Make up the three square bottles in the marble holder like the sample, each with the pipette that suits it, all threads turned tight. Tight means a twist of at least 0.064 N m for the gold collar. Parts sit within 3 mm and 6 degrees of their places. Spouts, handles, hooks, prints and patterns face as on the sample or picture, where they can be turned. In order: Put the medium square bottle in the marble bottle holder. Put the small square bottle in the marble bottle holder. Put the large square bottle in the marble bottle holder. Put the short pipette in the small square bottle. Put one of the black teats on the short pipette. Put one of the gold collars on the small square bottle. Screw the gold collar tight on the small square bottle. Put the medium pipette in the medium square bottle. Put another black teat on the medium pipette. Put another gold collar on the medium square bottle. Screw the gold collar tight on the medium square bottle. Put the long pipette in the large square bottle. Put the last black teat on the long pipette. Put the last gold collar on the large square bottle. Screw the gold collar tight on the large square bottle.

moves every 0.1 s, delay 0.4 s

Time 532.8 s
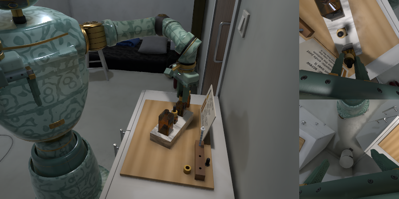C534 R422569344500600500576500566110e356523314 L533613424500600500457500590028e515559494

L500499500500502500500
L500499500500512500500
L500500500500524500500
L499500500500538500500
L499500500499549500500
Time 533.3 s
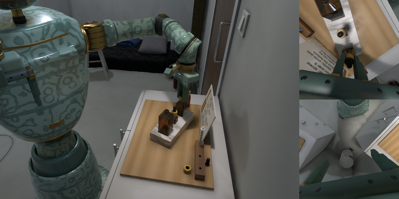C534 R422569344500600500576500566110e356523314 L533613424499600500458500591023e515559494

L500500500499554500500
L500500500499555500500
L499500500499556500500
L499500500500556500500
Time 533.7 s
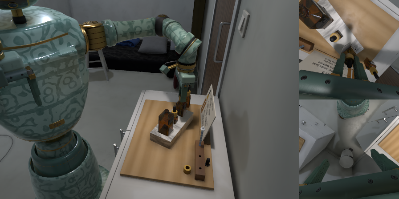C534 R422569344500600500576500566110e356523314 L533613424500600500510500599023e515560493

L499500500500556500500
L499500500499555501500
L499500500499555501500e500499500
L499500500499555501500
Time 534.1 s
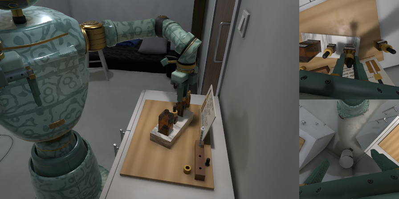C534 R422569344500600500576500566110e356523314 L534613424500600501581500559023e515561493

L499500500499555500500
L499500500499555500500
L499500500500556501500
L499500500500555501500
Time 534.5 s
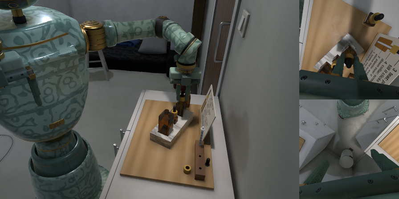C534 R422569344500600500576500566110e356523314 L534613424500600500598500480023e515561493

L499500500499555500500
L499500500499555500500
L499500500499555501500
L499500500500555501500e500498501
